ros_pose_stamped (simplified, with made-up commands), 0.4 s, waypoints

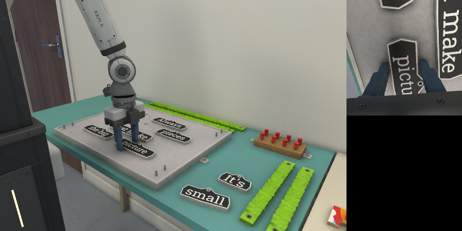R -133 -320 833, 0 0 -100, 4 -100 0, 47. Base. Camera -698 76 1183, 64 -68 -36, -73 -69 0
pose: {position: {x: -0.1332, y: -0.3205, z: 0.8329}, orientation: {x: 1.000, y: 0.018, z: 0.001, w: 0.002}}
gripper: {position: 0.0471}
base: {forward: 0.0000, left: 0.0000, turn_left: 0.000}

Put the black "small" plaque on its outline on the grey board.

pose: {position: {x: -0.1334, y: -0.3205, z: 0.8434}, orientation: {x: 1.000, y: 0.019, z: 0.001, w: 0.002}}
gripper: {position: 0.0553}
base: {forward: 0.0000, left: 0.0000, turn_left: -0.001}
